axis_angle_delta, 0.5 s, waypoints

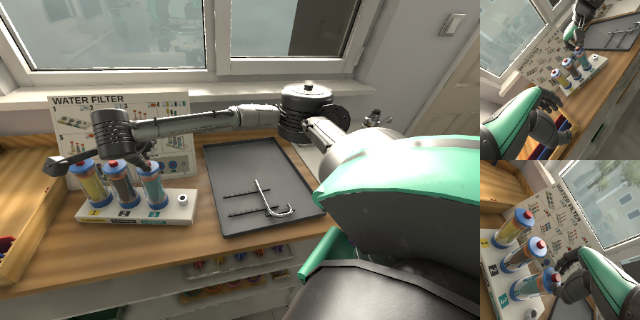R 528 -183 194, 11 -28 -95, 96 -23 18, 23, tips 14 29 123, 24 66 126, 7 67 125, -10 43 56, -22 42 51. L 496 154 261, -1 0 -100, -58 81 0, 50, tips 15 -14 124, 21 -79 125, 4 -79 125, -12 -80 122, -27 -82 109. Base. Head -45 37. Camera 94 -62 541, 52 -57 -64, -71 -70 5

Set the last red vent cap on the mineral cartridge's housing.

right position: 0.1 0.0 1.0; rotation: 0.72 0.69 0.01 0.5; gripper: 2.8; thumb: 0.1 -0.5 0.1; middle: 0.0 0.0 0.0; ring: 0.0 0.0 0.0; little: 0.0 0.0 0.0
left position: 0.0 0.0 0.1; gripper: 5.0; thumb: 0.0 0.0 0.0; index: 0.0 0.0 0.0; middle: 0.0 -0.1 0.0; little: 0.0 -0.1 0.0
base: 0.0 0.0 0.0
